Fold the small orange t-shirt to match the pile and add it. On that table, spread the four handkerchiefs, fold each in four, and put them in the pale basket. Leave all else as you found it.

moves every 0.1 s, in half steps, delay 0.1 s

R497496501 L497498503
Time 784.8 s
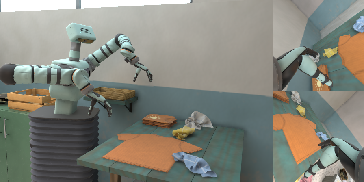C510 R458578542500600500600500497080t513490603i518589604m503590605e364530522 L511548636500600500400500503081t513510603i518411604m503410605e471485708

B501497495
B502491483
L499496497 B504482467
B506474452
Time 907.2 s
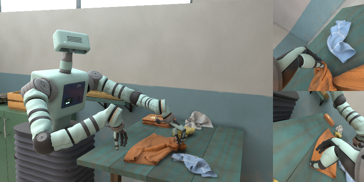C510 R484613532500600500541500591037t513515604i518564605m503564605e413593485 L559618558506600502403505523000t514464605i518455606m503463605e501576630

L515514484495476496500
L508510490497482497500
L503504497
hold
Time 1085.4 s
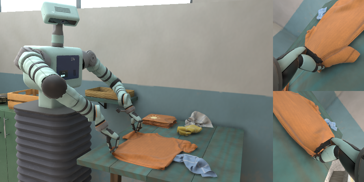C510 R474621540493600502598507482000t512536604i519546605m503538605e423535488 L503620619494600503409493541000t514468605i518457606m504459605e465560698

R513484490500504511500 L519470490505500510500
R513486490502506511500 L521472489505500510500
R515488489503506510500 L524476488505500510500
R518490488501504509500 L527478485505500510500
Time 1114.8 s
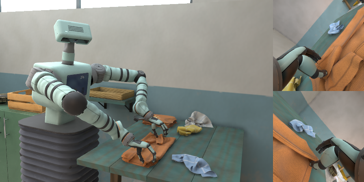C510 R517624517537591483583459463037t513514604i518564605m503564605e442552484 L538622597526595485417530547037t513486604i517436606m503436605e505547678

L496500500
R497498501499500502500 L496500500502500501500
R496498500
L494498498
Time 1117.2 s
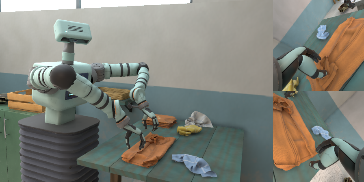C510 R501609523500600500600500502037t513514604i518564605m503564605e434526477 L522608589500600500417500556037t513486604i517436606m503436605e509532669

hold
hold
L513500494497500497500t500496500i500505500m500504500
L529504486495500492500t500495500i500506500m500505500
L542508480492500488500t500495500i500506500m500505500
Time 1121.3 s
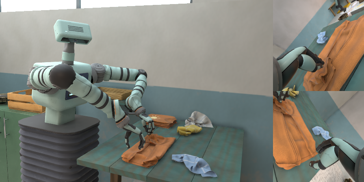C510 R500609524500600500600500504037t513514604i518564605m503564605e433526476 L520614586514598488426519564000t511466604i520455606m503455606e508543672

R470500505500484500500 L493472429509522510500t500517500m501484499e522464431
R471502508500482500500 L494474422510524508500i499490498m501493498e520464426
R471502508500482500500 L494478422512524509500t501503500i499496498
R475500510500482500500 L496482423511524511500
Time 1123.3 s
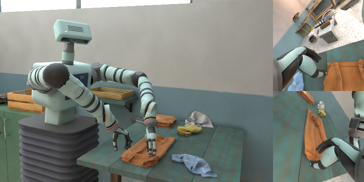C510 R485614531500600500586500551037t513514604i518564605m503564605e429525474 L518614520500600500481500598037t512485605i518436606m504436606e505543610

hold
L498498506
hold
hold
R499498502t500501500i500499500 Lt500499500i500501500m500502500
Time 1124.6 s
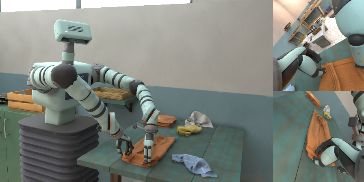C510 R489623530500600500576500565022t513524603i518557605m503560605e436526478 L515623517500600501507499600029t513481604i518440605m504440605e501556607

R497514501 L497516503498508499500
R499514502498498499500 L499514504
R499514502 L497512503
R499512504 L497510503
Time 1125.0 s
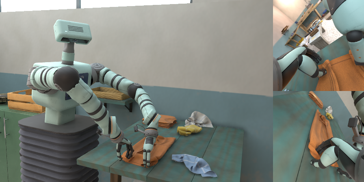C510 R489627529500600500574500567029t513518604i518560605m503561605e437529478 L515627517500600500510500599030t512482604i518440605m504440605e499560606

R497508503 L499506504
R497504501 L499504504
R499504502500500500500
hold
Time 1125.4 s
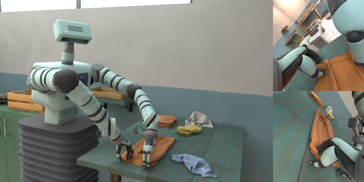C510 R489628530500600500574500567029t513518604i518560605m503561605e437531478 L515628517500600500510500599030t512482604i518440605m504440605e498561606

hold
R499502502t500503500i500498500m500497500 L500502504t501498500i500501500m500502500
R500502504t500506500i500496500m500495500 L500502506500500500500t501495500i500504500m500504500
R502502505t500505500 L499502508m500504500
R503502503t500504500i500497500m500495500 L499502508i500503500m500504500
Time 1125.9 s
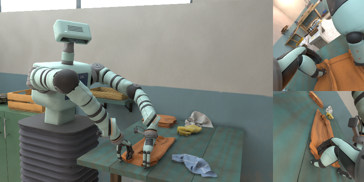C510 R489628530500600500574500567022t513522604i517557605m503557605e437531478 L515628517500600500510500599026t512480604i518442605m504443605e499560606

R501502503t500504500i500497500m500495500 L500502506t500497500i500503500m500504500
R501502503i500497501m500496500 L500502506t500497500i500503500m500505500
R501502503t500504500m500495500 L497502507i500503500m500505500
R501502503t500504500i500497500m500495500 L499502508t500497500i500503500m500505500
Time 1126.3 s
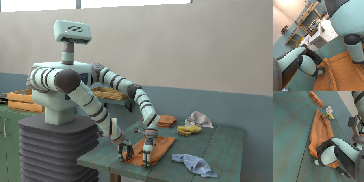C510 R490628531500600500574500567014t513526604i517553605m503552605e438531479 L515628519500600500510500599017t513476604i518445605m504448605e500560607

R502502505t500504500i500495500m500495500 L500502506t500498501i500504501m500505500
R502502505t500504500m500495500 L500502506t500498501m500505500
R503502503t500505500i500496500m500495500 L500502506t500498501i500505500m500505500
R501502503t500505500i501496500m500495500 L500502506t500496501i500507500m500505500
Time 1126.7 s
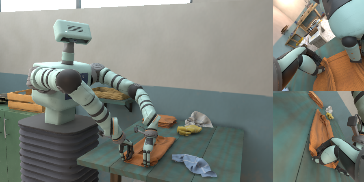C510 R491628532500600500574500567004t513530605i517548605m503546605e439530480 L515628519500600500510500599009t513472604i518449606m504454605e500560608

Rt499505500i501496500m500495500 Lt500496500i500507499m500506499
Rt499507500i500496501m500494500 L499504504t500495500i500507499m500506499
Rt499508499i500495500m500494500 Lt500497499i500507498m500506499
Rt500504498i500494498 Lt500499499i500507498
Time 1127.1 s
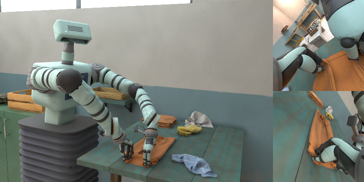C510 R491627532500600500574500567000t513532606i518545606m503542606e439530480 L515628520500600500510500599002t513470605i518455606m503457606e501560609

Rt500507498i500497499m501497499 Lt500497499i499504499m500502499
Rt502526491i498489495m501493496 Lt502482494i498511496m501507496
Rt504541482i497481490m502489493 Lt504469486i497519490m501511493
Rt507548472i497474485m502486491 Lt506460476i497526484m501515490
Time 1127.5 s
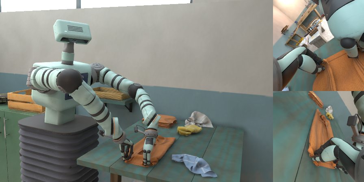C510 R491627532500600500574500567000t512532606i517542605m502539606e439530480 L515628520500600500510500599000t513470605i518456606m504458606e501560609

R500504500i498474484
R500504500 L499502502
R499500502 L499500502i497527484
R499496502500498500500 L499496504
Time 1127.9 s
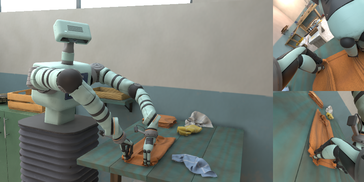C510 R491627532500600500574500567000t513538605i518542606m504537605e439530480 L515628520500600500510500599000t513468604i518456606m503458606e501560609

R500490504 L500490506500502500500
R499482508500498500500 L503482510e507486505
R500476511500496500500 L502476511t505465478
R500474511500496500500i496474484 L502472511500502500500
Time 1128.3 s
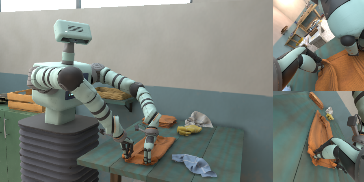C510 R492624533500600500573500569000t512539605i518542606m504537605e440527482 L516625521500600500511499599000t514465603i518455606m504464603e503557611

R502470511500496500500 L504470512m501509495
R501468513500494500500 L503466514500502500500t505470480m500504498
R502464516500492500500 L505462515500504500500t506473482
R503462514500492500500 L507460516500504500500
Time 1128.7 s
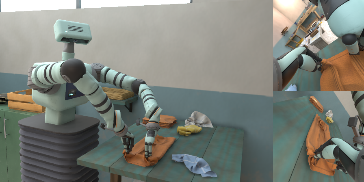C510 R492618535500600500569500572000t512539605i519542606m504537605e442518485 L517618524500600500514499599000t511456600i518458605m504470599e505553614

R502466511500494500500 L505466515500504500500
R500474511499496502500 L503474510
R500486506 L502486505t505482487i498515491m501504498
L499494504
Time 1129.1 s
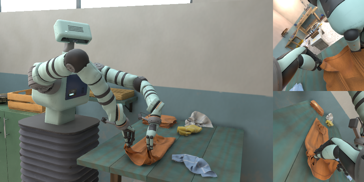C510 R493612537499600500567500574000t512539605i519542606m504537605e444511490 L519613526500600500515500599000t511450598i517467601m504469600e507550616

Li498515490
Lt506481487i497518488m501505498
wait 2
R499498504 Lm501505496
hold
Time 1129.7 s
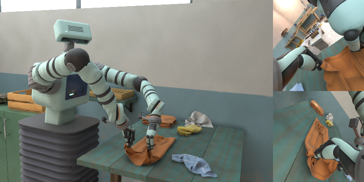C510 R493613537499600500567500574000t512539605i519542606m504537605e444511490 L519613526500600501515499599000t511450598i517467602m504469601e507550617

hold
hold
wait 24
R498490506501498498500 L501490503500502500500
R496480509501496498500 L506480507
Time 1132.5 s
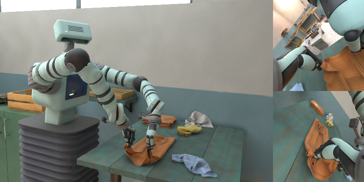C510 R493612537499600500567500574000t512539605i519542605m504537605e444511490 L519613526500600501516499599000t511450598i517467602m504469600e507550617

R497470514500496500500 L511470511498504499500
R496464520499494502500 L514462514
R499464525497492501500 L514462518500504500500
R501466526500494500500 L517464522500506500500
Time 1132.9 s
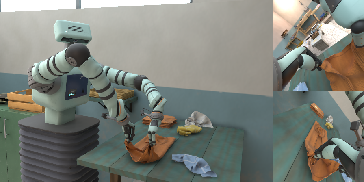C510 R493606541500600500564500577000t512539605i519542606m504537605e444503496 L521606528500600500518500598000t511450598i517467602m504469600e508547619

R502468527500494500500 L517466522500506500500
R504470527500492500500 L517470524502506501500
R507470533500492500500 L519470529500504500500e507484516
R507470537500492500500 L520470531500504500500
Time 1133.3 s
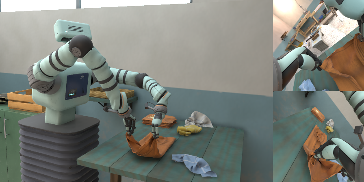C510 R494600546500600500560500580000t512539605i519542606m504537605e446496504 L526600533500600500523500597000t511450598i517467602m504469600e510544624

R510472540500492500500 L520472536500506500500
R510476540500490500500 L520476538500506500500
R510482536500492500500 L516480532500504500500
R507486526501496498500 L510486523500504500500
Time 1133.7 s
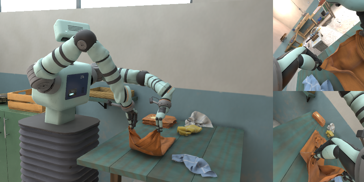C510 R497594555499600500554501584000t512539605i519542606m504537605e448492515 L531594540500600500526500596000t511450598i517467602m504469600e512542629

R501492513 L506492511
L499494502
hold
hold
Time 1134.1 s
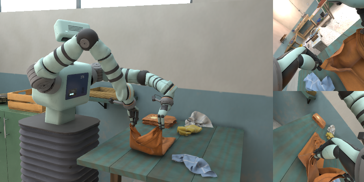C510 R498593558500600500553500585000t512539605i519542606m504537605e448492516 L532593542500600500528500596000t511450598i517467602m504469600e512542630

hold
hold
R498496499
L496496499
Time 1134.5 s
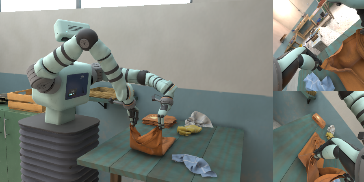C510 R498593558500600500553500585000t512539605i519542606m504537605e448491515 L532593542500600500528500596000t511450598i517467602m504469600e512542630

hold
hold
hold
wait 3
R493504491500502500500 L495502492500498500500
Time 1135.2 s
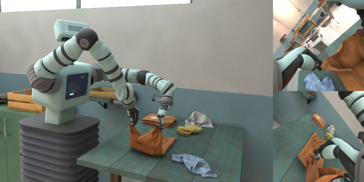C510 R498593557500600500553500585000t512539605i519542606m504537605e448491516 L532593542500600500528500596000t511450598i517467602m504469600e512542630

R486510482500504500500 L491508479500496500500
R480518473500506500500 L487512467500494500500
R476522467500508500500 L483516461500494500500
R477524465500510500500 L483518461501494498500
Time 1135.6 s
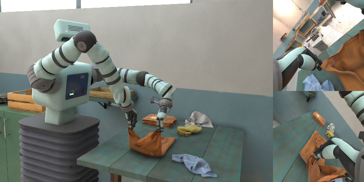C510 R494597552500600500557500582000t512539605i519542606m504537605e446495506 L530596535499600500524500597000t511450598i517467602m504469600e510544624

R478524468500510500500 L484518464501494498500
R479524472500510500500 L487518467500492500500
R480526475500510500500 L488520470498492499500
R480526475498510499500 L487520472498494499500
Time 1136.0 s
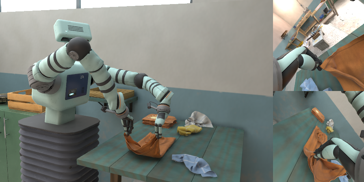C510 R490604545500600501564500577000t512539605i519542606m504537605e443503494 L527602527500600500519500598000t511450598i517467602m504469600e507546617

R481526478498508499500 L489522474500494500500
R483526478500508500500 L489522474501494498500
R486524482500510500500 L488520476499494497500
R485524483500508500500 L488520480498496499500e485510473
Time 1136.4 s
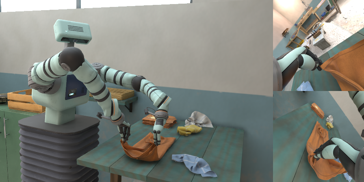C510 R487610540500600500569500572000t512539605i519542606m504537605e438513484 L525607521500600501514499599000t511450598i517467602m505469600e504549610

R487524484500508500500 L489520483500496500500
R488522487500508500500 L489518483500496500500m500505498
R490522487500508500500 L489518485498496499500
R493518491500506500500 L489514489m501505497
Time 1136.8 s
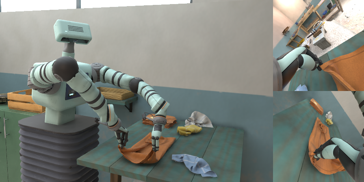C510 R484616536500600500573500568000t512539605i519543606m504537605e435521478 L523612517500600500512500599000t511450598i517467602m504470601e501552605

R495510496500504500500 L491508495500498500500
L496502500
R499500502 Li498516489
hold
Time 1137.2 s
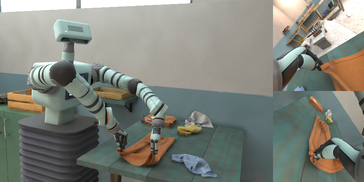C510 R484617535500600500574500567000t512539605i519543606m504537605e434523477 L522614515500600500511500599000t511449597i517467601m505470601e500553604

hold
R497496503
hold
L499496504
hold
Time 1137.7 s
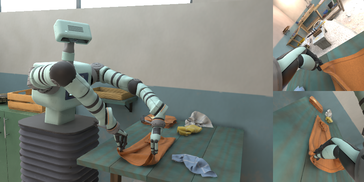C510 R484617535500600500574500567000t512539605i519543606m504537605e434523477 L523614515500600500511500599000t511449597i517467601m505470601e500553604

L498496506
hold
hold
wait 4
R500500500 L492498503
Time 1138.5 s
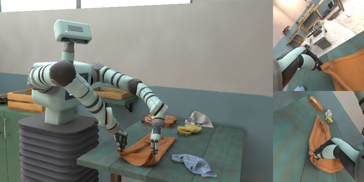C510 R484617535500600500574500567000t512539605i519543606m504537605e434523477 L523614516500600500511500599000t511449597i517467601m505470601e500553604

R503502497 L486502503500504500500
R504506495 L483506504500506500500
R505508491 L479508505500508500500
R505508491 L479508505500508500500
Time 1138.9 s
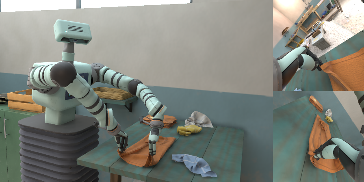C510 R485619533500600500574500567000t512539605i519543606m504537605e434524477 L519616516500600501515499599000t511449597i517467601m505470601e500554605

R507506494 L481508505498508499500
R506506496 L481510505498508499500
R506506496 L483510504500508500500
R506506496 L485510505500508500500
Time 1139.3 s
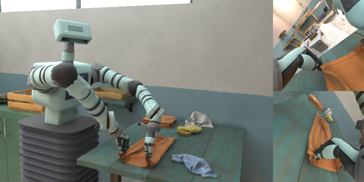C510 R487621532500600500574500567000t512540604i519543606m504537605e435525478 L516619516500600500521500598000t511449597i517467601m505470601e500556605

R504506495 L485510505500510500500
R503508497 L485510505500510500500
R505508498 L485512505500508500500
R505506498 L487510506500506500500
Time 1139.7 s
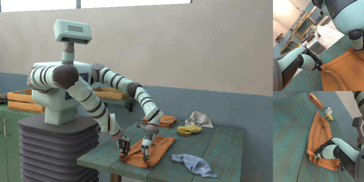C510 R488624530500600500574500567000t512540604i519543606m504537605e436526478 L513622517500600500528500596000t511449597i517467601m505470601e499559605

R505506498 L489508506500506500500
R505506498 L489510506500506500500
R503506497 L489510506500506500500
R503504499 L492506505500506500500
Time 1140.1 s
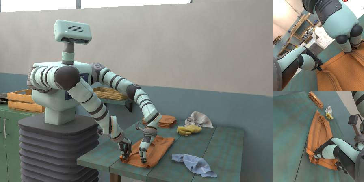C510 R490626529500600500574500567000t512540604i519543606m504537605e437528479 L511625517500600500532500595000t511449597i517467601m505470601e498561605

R502502501 L494502504
hold
L497498503
hold
hold
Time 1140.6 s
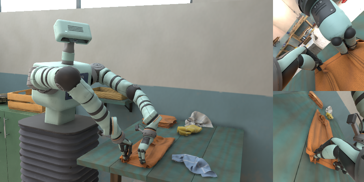C510 R490626529500600500574500567000t512540604i519543606m504537605e438528479 L510626517500600500534500594000t511449597i517467601m505470601e497561605

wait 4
Rt507539475
Rt506534480i496478488m501492494 Lt506487491i498512493m500501499
Rt503514493i498494496m500506499 Lt503506502i500495501m498488503
Rt501488500i500512500m499521502 Lt502527507i501478504m498474506
Rt501480501i500513500 Lt502529507i502475503m499471505
Rt501475501i499517499m500517501 Lt502531508i501477503
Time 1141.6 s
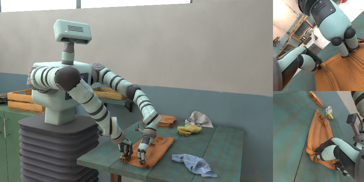C510 R490626529500600500574500567007t513532604i519552606m503553606e438528479 L510626517500600500534500594000t512451596i517462601m504465597e497561605

Rt500481499m501511499 Lt501532509m499478508
Rt499492499i499505499m501505499 Lt501532509i501477506m499481509
Rt499498500 Lm499481508
Ri500499500
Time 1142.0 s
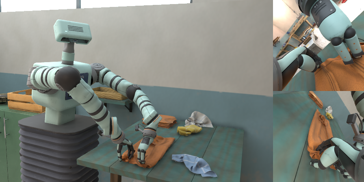C510 R490626529500600500574500567033t513516604i518562605m504562605e438528479 L510626517500600500534500594000t512452596i517462599m504462596e497561605

hold
Rt500501500
Lm499482508
hold
hold
hold
Lm499483508
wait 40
R497496501 L497496501
L497494501
R496496499 L497494501
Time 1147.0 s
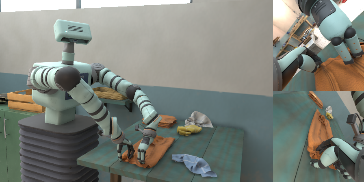C510 R490626529500600500574500567032t513517604i518562605m504562605e437528479 L510626517500600500534500594000t512452596i517462599m504461595e497561604

R496496499 L496494499
R494494498 L497494497501500498500
R493492495501498498500 L497492497503498499500
R490490494504498495500 L498488495505496498500
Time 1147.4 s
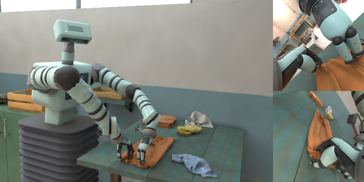C510 R489625528500600500574500567032t513517604i518562605m504562605e436527478 L510625516500600501533499594000t512452596i517462599m504461595e496561603

R487484490507498494500 L498484493505496498500
R488480491507496494500 L501480492508494497500
R490482494505494493500 L505478493508492497500
R492482499505494493500 L510480495508490497500
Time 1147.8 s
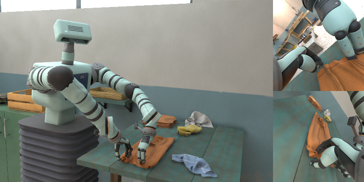C510 R487622526505600505572493569032t513517604i518562605m504562605e430527474 L510622514502600506529493595000t512452596i517462599m504461595e494557598

R494482504507496494500 L515482499510490497500
R496484505506496496500 L514484501507490498500t500531507i502476507
R495486507504496495500 L512488502505492498500t499531507i502476508
R498490506 L507490505m498482509
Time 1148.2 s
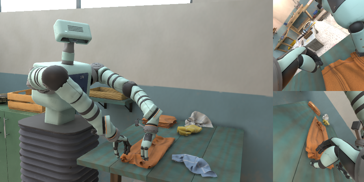C510 R486619526509599509569487571032t513517604i518562605m504562605e427527472 L514619513502599513522487597000t512453596i517462598m504461595e491555594

R499494504 L502492505501498498500t498530507i503475509m498482509
Lt498530507
Li504475510
L497496503t498528506i504475510m497481510
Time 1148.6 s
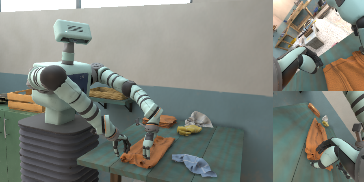C510 R486619526510599510569486571032t513517604i518562605m504562605e427527472 L515619513503599514520486597000t512455595i517464599m504462594e491554594

Lt497528505i505473509
Li503482504
R499496504 Lt499511502i500494500m500489504
Li499497500
